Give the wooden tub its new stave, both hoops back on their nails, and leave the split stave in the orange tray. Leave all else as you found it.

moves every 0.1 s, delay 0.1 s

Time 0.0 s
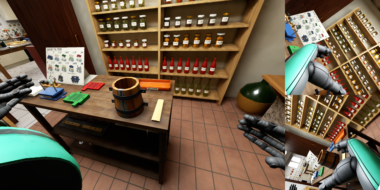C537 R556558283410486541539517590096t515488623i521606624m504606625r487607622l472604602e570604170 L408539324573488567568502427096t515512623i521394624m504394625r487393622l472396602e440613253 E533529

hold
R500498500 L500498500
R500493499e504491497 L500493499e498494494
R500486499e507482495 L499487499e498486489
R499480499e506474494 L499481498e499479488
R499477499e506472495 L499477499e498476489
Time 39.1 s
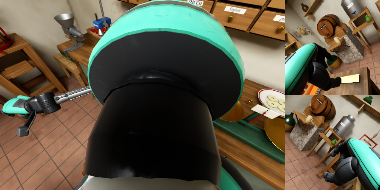C553 R371612305448585505415447508029t515516624i515577626m506544574r490541566l479539560e494583338 L353612206449585514582553478029t515484624i515423626m506457574r490460566l479461560e466599148 E420552

R499500500 B497503479
B499501489
hold
hold
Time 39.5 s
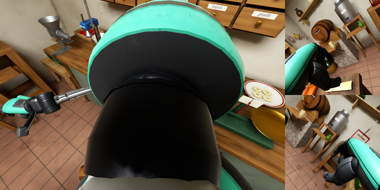C553 R371612305448585505415447508029t515516624i515577626m506544574r490541566l479539560e494583338 L353612206449585514582553478029t515484624i515423626m506457574r490460566l479461560e466599148 E420552

hold
hold
hold
hold
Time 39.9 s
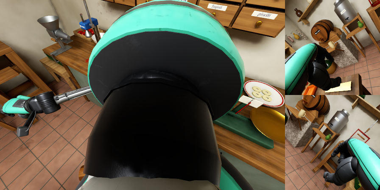C553 R371612305448585505415447508029t515516624i515577626m506544574r490541566l479539560e494583338 L353612206449585514582553478029t515484624i515423626m506457574r490460566l479461560e467599148 E420552

hold
E501500
E512502
E535505
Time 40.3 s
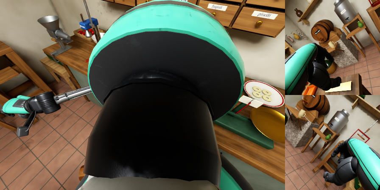C553 R371612305448585505415447508029t515516624i515577626m506544574r490541566l479539560e495583338 L353612207449585514582553478029t515484624i515423626m506457574r490460566l479461560e467599148 E420552

E567509
E601514
E630518
E650521
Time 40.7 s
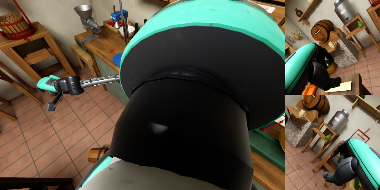C555 R396611337451585519421447530029t515516624i515577626m506544574r490541566l479539560e524582336 L352611247455585527573553456029t515484624i515423626m506457574r490460566l479461560e446598160 E436554

E658522
E654521
E639519
E613516
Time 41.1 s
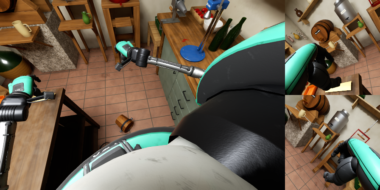C560 R480609379472585544454447572029t515516624i515577626m506544574r490541566l479539560e582580302 L391609333480585549533553422029t515484624i515423626m506457574r490460566l479461560e415596207 E472559

E579511
hold
hold
hold
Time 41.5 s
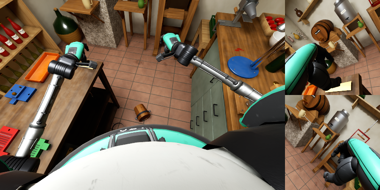C563 R529608378488585551480447583029t515516624i515577626m506544574r490541566l479539560e600579272 L430608363497585553505553415029t515484624i515423626m506457574r490460566l479461560e411595236 E491562

hold
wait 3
B501500496
B502498485
B505495468
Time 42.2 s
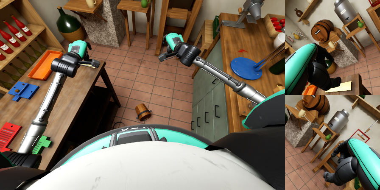C563 R531608377488585551481447583029t515516624i515577626m506544574r490541566l479539560e601579270 L432608364497585553504553415029t515484624i515423626m506457574r490460566l479461560e411595238 E492562

B508491451
B510489439
B511488431
B511488429
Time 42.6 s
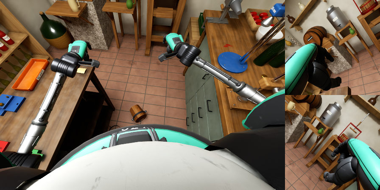C563 R531608378489585551481447583029t515516624i515577626m506544574r490541566l479539560e601579271 L432608364498585553504553415029t515484624i515423626m506457574r490460566l479461560e412595238 E492562

B510488433
B509490443
B507493457
B504496475
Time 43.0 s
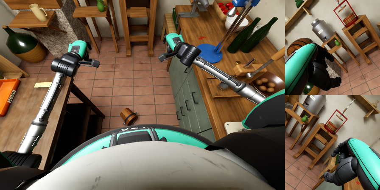C563 R531608377488585551481447583029t515516624i515577626m506544574r490541566l479539560e601579270 L432608364497585553504553415029t515484624i515423626m506457574r490460566l479461560e411595237 E492562

hold
hold
hold
hold
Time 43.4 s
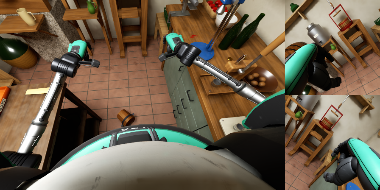C563 R531608377488585551481447583029t515516624i515577626m506544574r490541566l479539560e601579270 L432608364497585553504553415029t515484624i515423626m506457574r490460566l479461560e411595238 E492562

hold
hold
R500506497499500500500 L501506497499500500500
R499513493498500499500 L501513494498500500500
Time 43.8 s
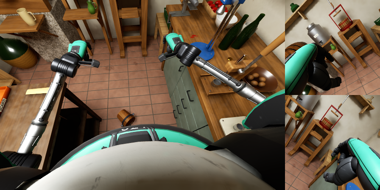C563 R531608377488585551481447583029t515516624i515577626m506544574r490541566l479539560e601579270 L432608364497585553504553415029t515484624i515423626m506457574r490460566l479461560e411595238 E492562

R499526487496499499500 L503526488496501500500
R499536483494499498500 L505537484494501500500
R499545480492499498500 L506545480492501500500
R498548478492499498500 L506548479491501500500
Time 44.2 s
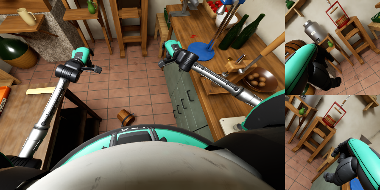C563 R531618373489588547480452585029t515516624i515577626m506544574r490541566l479539560e601581268 L433618360498588548503548413029t515484624i515423626m506457574r490460566l479461560e412596234 E492562

R498549477492498498500 L506549479491501500500
R498549477492498498500e495507493 L506549478491501500500
R498549478492499497500e494507495 L506549478492502500500
R499549478492499497500 L506549478492502500500
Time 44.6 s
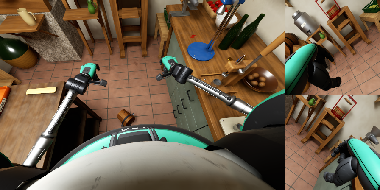C563 R530638364491593536476463590029t515516624i515577626m506544574r490541566l479539560e598585264 L436638351498593537502537407029t515484624i515423626m506457574r490460566l479461560e415598229 E492562

R498549478492499498500 L506549479491501500500
R498549478492499498500 L507549479491501500500
R498549477492499498500 L506549479492501500500
R499549477492499498500 L506549479492501500500
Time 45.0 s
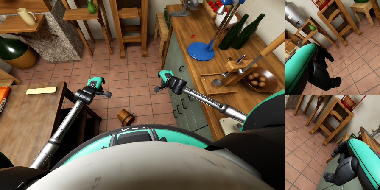C563 R529658355493596526474474593029t515516624i515577626m506544574r490541566l479539560e594589261 L438658342499597526500526403029t515484624i515423626m506457574r490460566l479461560e417599226 E492562

R498548478492498498500 L506549478491501500500
R498548478492498497500 L506549479491501500500
R499548478492499497500 L506548479492501499500
R499548478492499498500e480509504 L506548479492502500500
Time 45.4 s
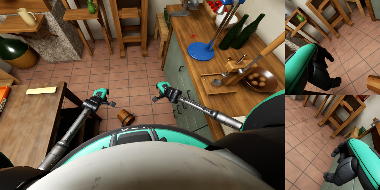C563 R529678345496599514471485595029t515516624i515577626m506544574r490541566l479539560e588593260 L441678333499599514499514401029t515484624i515423626m506457574r490460566l479461560e421600227 E492562

R499546480492499498500 L505546479492502500500
R499542482493499498500 L505542481492501500500
R498533485494499498500 L504532486494500500500
R499520491 L502521491497500500500
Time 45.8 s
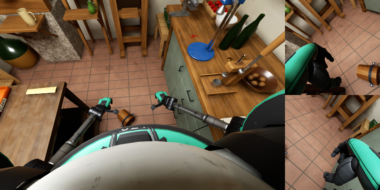C563 R528698336499600503470497595029t515516624i515577626m506544574r490541566l479539560e579597261 L443698324500600503497503400029t515484624i515423626m506457574r490460566l479461560e426601232 E492562

R500509496 L501510496
hold
R500500499499500500500 L500499500
hold
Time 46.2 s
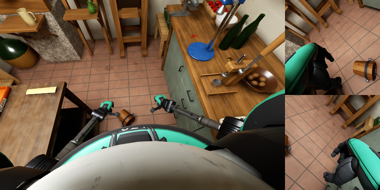C563 R528703334500600500469500595029t515516624i515577626m506544574r490541566l479539560e575598262 L444703322500600500497500400029t515484624i515423626m506457574r490460566l479461560e428602234 E492562

hold
hold
hold
hold
Re495504492
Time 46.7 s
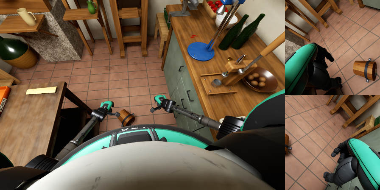C563 R528703334500600499469500595029t515516624i515577626m506544574r490541566l479539560e576598262 L444703322500600500497500400029t515484624i515423626m506457574r491460566l479461560e428602234 E492562

R499499501e490507485
Re486509481
R499499500501500500500e485508482
R500500500e483508482
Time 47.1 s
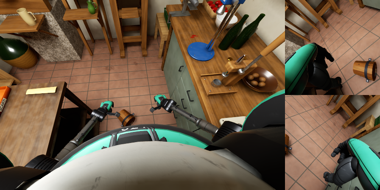C563 R528703334500600499469501595029t515516624i515577626m506544574r490541566l479539560e572600258 L444703322500600500497500400029t515484624i515423626m506457574r490460566l479461560e428602234 E492562

Re481507484
Re479506485
Re478505486
R500500500e477504488
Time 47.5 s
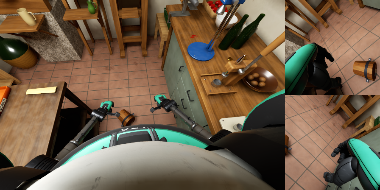C563 R528703334499600500469500595029t515516624i515577626m506544574r490541566l479539560e565602251 L444703322500600500497500400029t515484624i515423626m506457574r490460566l479461560e428602234 E492562

Re476503489
R499499500e475502491
Re480501494
hold
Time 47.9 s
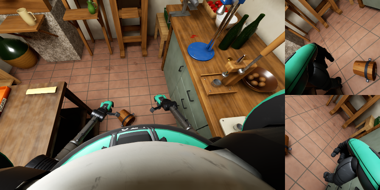C563 R528703334499600500469500595029t515516624i515577626m506544574r490541566l479539560e556604247 L444703322500600500497500400029t515484624i515423626m506457574r490460566l479461560e428602234 E492562

hold
R501500500
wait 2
R500501500 L500501500
R500505500e501505500 L500505500e498505501
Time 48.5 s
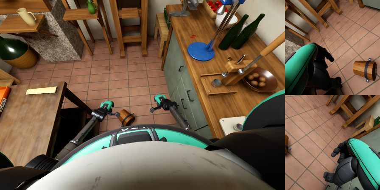C563 R528703334500600500469500595029t515516624i515577626m506544574r490541566l479539560e554604246 L444703322500600500497500400029t515484624i515423626m506457574r490460566l479461560e428602234 E492562

R500510500e502511500 L500510500499500500500e499511500
R500517500e502519499 L500516500e500519498
R500520500e502523499 L501520500e501523497
R500525499e502524501 L501526499e503525499
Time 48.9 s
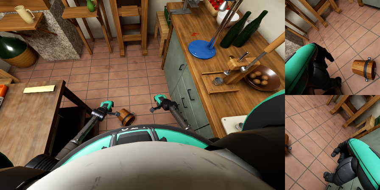C564 R528704333500600500469500595029t515516624i515577626m506544574r490541566l479539560e554603246 L444703321500600499497499400029t515484624i515423626m506457574r490460566l479461560e428601234 E492562

R500527499e502524503 L500528499e504525502
R500525500e501523503 L500525500e503524501
R500522500e501523501 L499522500e501523499
R500521500e501522500 L500521500e501523498
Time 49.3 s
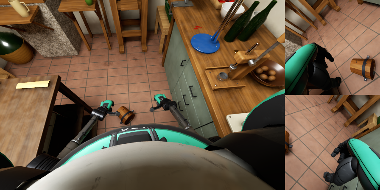C564 R528705331500600500469500595029t515516624i515577626m506544574r490541566l479539560e555602245 L444705319500600499497499400029t515484624i515423626m506457574r490460566l479461560e430601232 E492562

R500521499e501523499 L500521499e500523498
R500521500e501523500 L501521500e500523498
R500521500499500500500e502523499 L500521500e500523498
R500522500e501523500 L500522500e501524499
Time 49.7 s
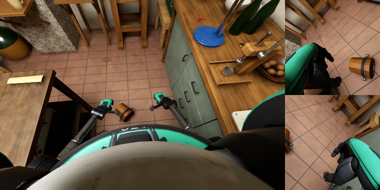C566 R528704328500600500469500595029t515516624i515577626m506544574r490541566l479539560e556602243 L444704317500600499497499400029t515484624i515423626m506457574r490460566l479461560e430601229 E492562

R500523500e501523500 L500523499e501524499
R500522500e501523499 L501522499e500523498
R500521500e502523499 L501522499e500523499
R500521500e502523499 L500522500e501523499
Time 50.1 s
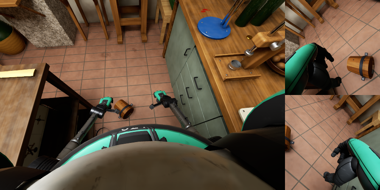C567 R529703325500600499469501595029t515516624i515577626m506544574r490541566l479539560e557601240 L445703314500600499497499400029t515484624i515423626m506457574r490460566l479461560e431600226 E492562

R500522499e501523499 L500522500e501524499
R500522500e501523499 L500521500e500524498
R500522500e501523499 L500522500e500524498
R500521500e502524499 L500521500e500524499
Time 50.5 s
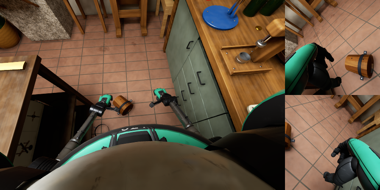C569 R529702322500600499469501595029t515516624i515577626m506544574r490541566l479539560e558601236 L445702310500600499497499400029t515484624i515423626m506457574r490460566l479461560e432600222 E492562

R500521500e502523499 L500521500e501524499
R500521500e502523499 L500520501e501523498
R499519501e502523498 L500519501e501524498
R499515501e503523495 L500516502e499524495
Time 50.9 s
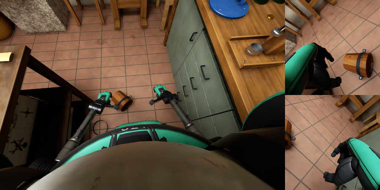C572 R530700318500600499469501595029t515516624i515577626m506544574r490541566l479539560e559600232 L446700306500600499497499400029t515484624i515423626m506457574r490460566l479461560e432599217 E492562

R500510501501500500500e503519495 L500510501e499519495
R500504501e502510497 L500504501e500510497
R500500502 L500500501e501502499
Le502499501
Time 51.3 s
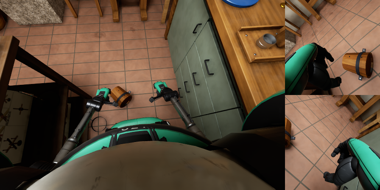C574 R530696315500600500469500595029t515516624i515577626m506544574r490541566l479539560e560600226 L446696304500600500497500400029t515484624i515423626m506457574r490460566l479461560e432599212 E492562

hold
hold
hold
hold
R500505499e501504500 L500505499e501504500
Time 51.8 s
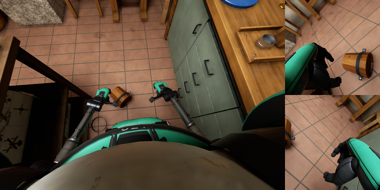C574 R530696315500600500469500595029t515516624i515577626m506544574r490541566l479539560e560600227 L446696304500600500497500400029t515484624i515423626m506457574r490460566l479461560e433599212 E492562

R500512498e502511500 L500512498e501511499
R500520497499500500500e502519500 L501520497e501519498
R500525498e502523500 L501525498e501524499
R500529498e501525502 L501529499499501500500e502526501
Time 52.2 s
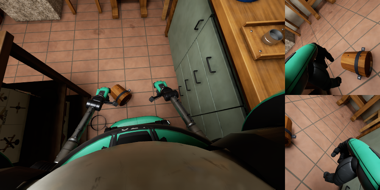C575 R531697312500600499470501595029t515516624i515577626m506544574r490541566l479539560e561598225 L447696301500600499497499400029t515484624i515423626m506457574r490460566l479461560e433597210 E492562

R500529499500500500500e501525503 L500529499e503526502
R500526499e501525501 L500526499e502525500
R500523499e501524499 L500524499e500525498
R500523499e501525498 L500523499e500525498
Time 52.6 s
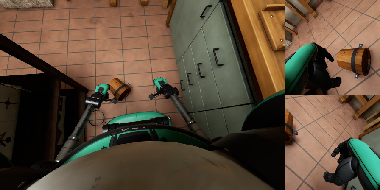C578 R532696306500600499470501595029t515516624i515577626m506544574r490541566l479539560e562596220 L448696295500600498496498400029t515484624i515423626m506457574r490460566l479461560e435595205 E492562

R500521500e502525498 L500521499e500525497
R500521500499500500500e502525498 L501521500e500525497
R500522499e502525498 L500522500e500525498
R500523500e501525499 L500523500e500525498
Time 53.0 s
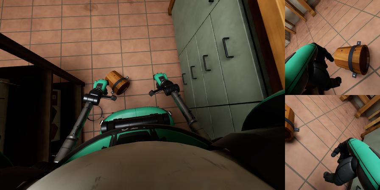C582 R533692300500600498470502595029t515516624i515577626m506544574r490541566l479539560e564593213 L449692289500600498495498400029t515484624i515423626m506457574r490460566l479461560e435593198 E492562

R500523500e501525499 L500523500e500525499
R500521500e501524498 L500521501e500525498
R500521500e502524498 L500521501e500525498
R500520501501500500500e502524498 L500521501e501525498
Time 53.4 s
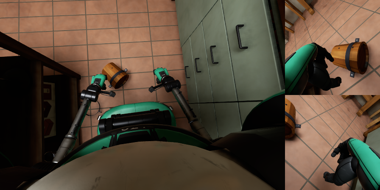C585 R534687294500600498470502595029t515516624i515577626m506544574r490541566l479539560e565589207 L449688283500600498495498400029t515484624i515423626m506457574r490460566l479461560e436589192 E492562

R499520502e502524499 L500521501e501525498
R499517502e502524498 L500517502e500524497
R499512503501500500500e502521496 L500511502501500500500e499521495
R500505503e502513497 L500504503e500513496
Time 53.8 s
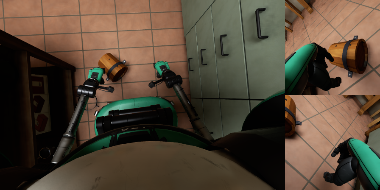C594 R534681288500600498471502596029t515516624i515577626m506544574r490541566l479539560e566585199 L450681278500600498495498400029t515484624i515423626m506457574r490460566l479461560e437585185 E492562

R500499503501500501500e501504499 L500499503
Re500499501 L500499502501500500500
R500501499500500500500
L500503498
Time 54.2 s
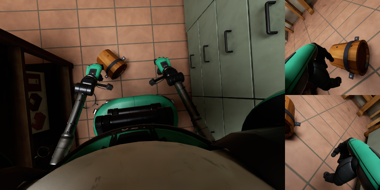C594 R535677288500600500471500596029t515516624i515577626m506544574r490541566l479539560e567585197 L450678278500600500494500400029t515484624i515423626m506457574r490460566l479461560e437585183 E492562

R500502499 L500501499
B500499499
B503490498
B506478496
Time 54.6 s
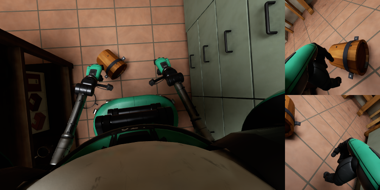C594 R535678288500600500471500596029t515516624i515577626m506544574r490541566l479539560e566585197 L451678277500600500494500400029t515484624i515423626m506457574r490460566l479461560e437585183 E492562

B508470495
B506475495
B504488497
B508497498
